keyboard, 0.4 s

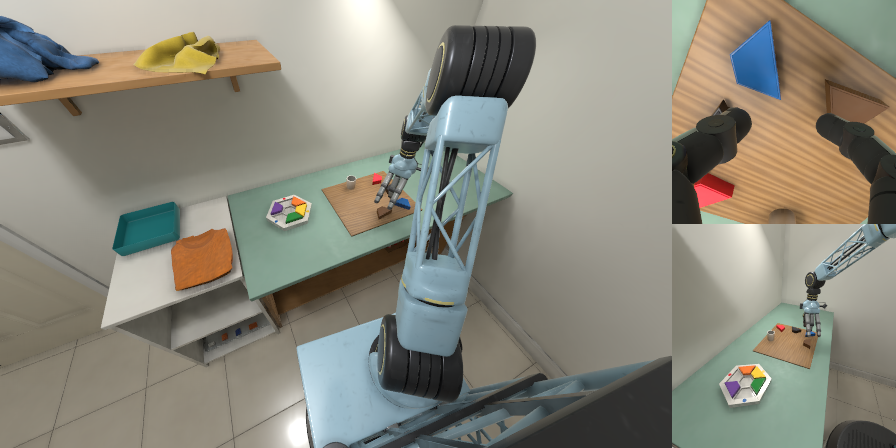R 268 650 759, -3 100 -4, -61 -5 -79, 54, tips 0 -39 176, 30 125 157, 0 37 178, -30 125 157. Camera 741, 0 75 66, 100 0 0

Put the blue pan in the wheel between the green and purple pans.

> d29 f17 w3 q2
